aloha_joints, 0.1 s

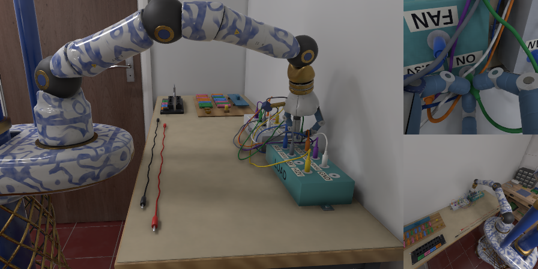R joints 29 62 45 59 -24 60 -52, 707 -30 930, 19 28 -94, 54 77 34, 7, tips 0 -10 130, 12 4 133, -12 4 133. Torso joints 539. Base. Camera 361 -862 1215, 8 95 -31, 100 -8 0
[0.515, 1.079, 0.781, 1.029, -0.421, 1.046, -0.906, 0.05, 0.000, -0.010, 0.130, 0.012, 0.004, 0.133, -0.012, 0.004, 0.133, 0.539, 0.000, 0.000, 0.000]

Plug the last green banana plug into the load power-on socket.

[0.511, 1.070, 0.784, 1.021, -0.417, 1.060, -0.904, 0.13, 0.000, -0.018, 0.133, 0.014, 0.008, 0.133, -0.015, 0.009, 0.132, 0.539, 0.000, 0.000, 0.000]
